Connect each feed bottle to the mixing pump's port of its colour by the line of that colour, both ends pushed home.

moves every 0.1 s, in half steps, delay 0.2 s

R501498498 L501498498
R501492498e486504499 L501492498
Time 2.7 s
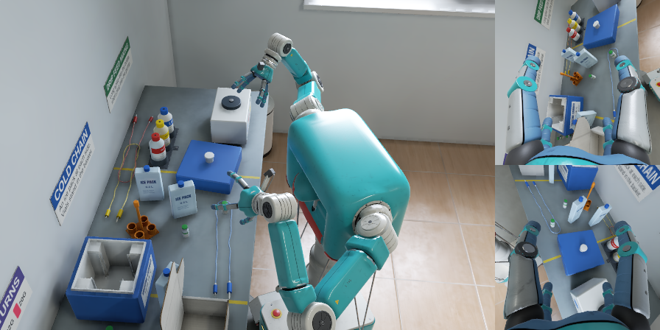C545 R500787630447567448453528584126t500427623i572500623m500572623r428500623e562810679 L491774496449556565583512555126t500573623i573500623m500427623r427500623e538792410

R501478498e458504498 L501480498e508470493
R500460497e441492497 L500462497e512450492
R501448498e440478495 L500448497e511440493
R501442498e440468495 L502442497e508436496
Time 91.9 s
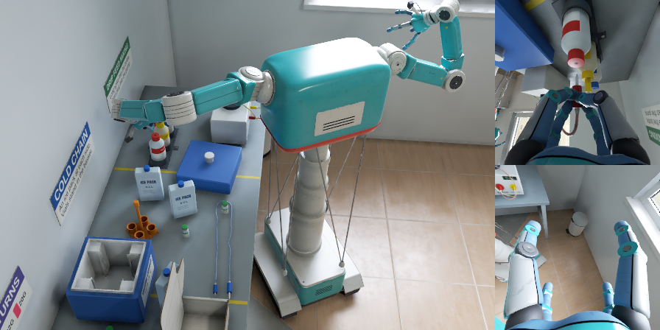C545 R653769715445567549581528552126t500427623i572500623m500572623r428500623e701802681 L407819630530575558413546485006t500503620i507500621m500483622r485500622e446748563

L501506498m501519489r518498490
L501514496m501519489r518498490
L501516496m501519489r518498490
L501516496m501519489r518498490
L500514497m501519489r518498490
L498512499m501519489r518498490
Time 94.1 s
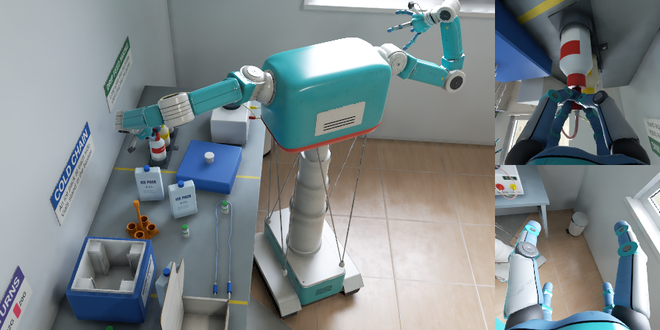C545 R654769715445567549581529552126t500427623i572500623m500572623r428500623e701802681 L407831630529575559412546485005t500502619i507500621m500483621r485500621e443752565

L500494497e505504494
L501492498e504502495
L501492498t500491494i481500487m500520489r518500489
Li480500486r519500488
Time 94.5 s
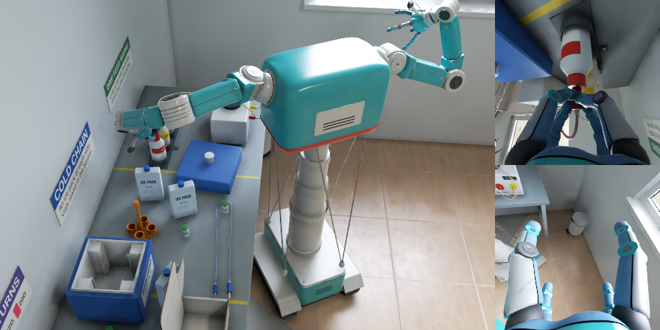C545 R653769715445567549581528552126t500427623i572500623m500572623r428500623e701802681 L407830629529576558412546485005t500502619i507500621m500483621r486500621e444752564

Lt500489492i477500483m500523486r522500486
Lt500487490i475500480m500526483r524500483
Lt500486489i474500479m500527482r526500482
hold
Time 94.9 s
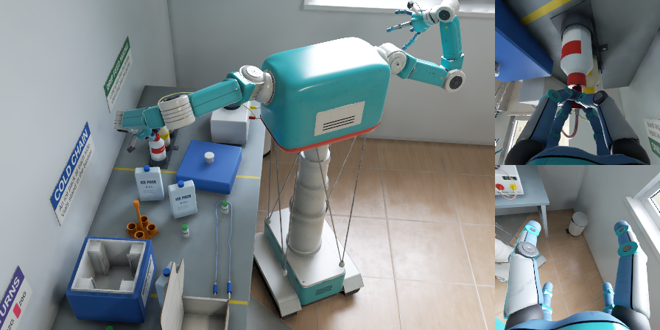C545 R653769715445567549581528552126t500427623i572500623m500572623r428500623e701802681 L407830629529576558412546485005t500502620i507500621m500483622r485500621e444752564

Lt500489493i479500486m500521488r520500488
L500498500t500496498i492500496m500508497r507500497
L500500500t500501500i501500500m500499500r499500500
L500500500t500502500i502500500m500498500r498500500
Lt500503499i502500499m500497499r497500499
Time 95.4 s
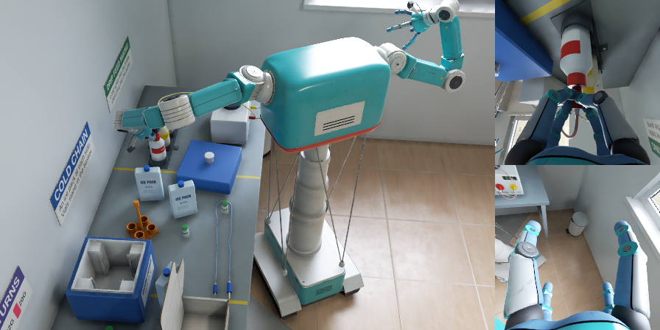C545 R653769715445567549581528552126t500427623i572500623m500572623r428500623e701802681 L407830629529576558412546485006t500502620i508500622m500483622r485500622e444752564

Lt500504500i503500499m500497500r497500500
L500498497t500515502i511500500m500490500r489500500
L496494492t500516503i511500501m500490501r487500501
L491488483i510500501m500494501r489500501
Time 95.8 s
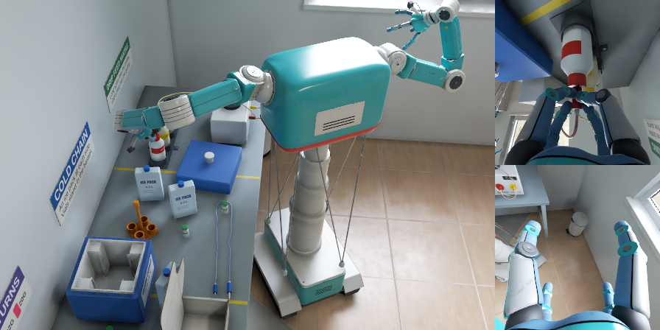C545 R653769715445567549581528552126t500427623i572500623m500572623r428500623e701802681 L407830629529576558412546485014t500507620i512500622m500479622r481500622e444752564

L485482470t500507501m500501501r498500501
L481478462t500503501m500505501r504500501
L479474463500502500500m500505500r506500501
L482470471497504500500r505500500
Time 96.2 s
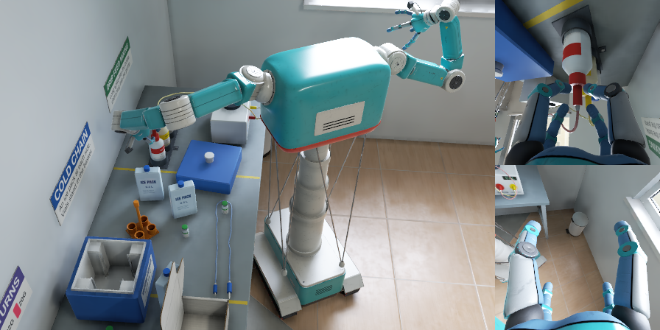C545 R653769715445567549581529552126t500427623i572500623m500572623r428500623e701802681 L404827624529576558412546485036t500522623i522500623m500473623r472500623e446752563

L491458493490508503500
L499444514483514505500
L509432540481518508500
L515428555481518511500
